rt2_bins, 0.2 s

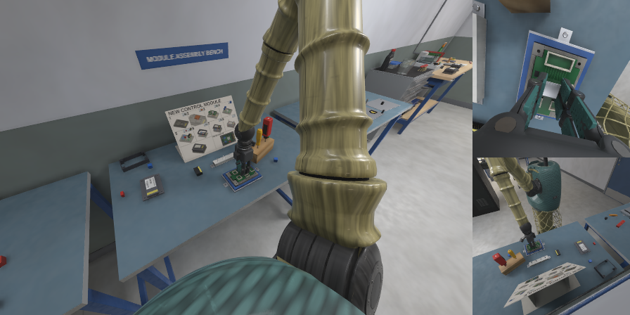R 510 -478 909, 0 0 -100, -98 17 0, 25. Base. Head -43 42. Camera 111 -58 1514, 54 -51 -67, -68 -73 0

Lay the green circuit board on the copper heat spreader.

0 127 128 124 129 127 128 217 128 128 128 128 128
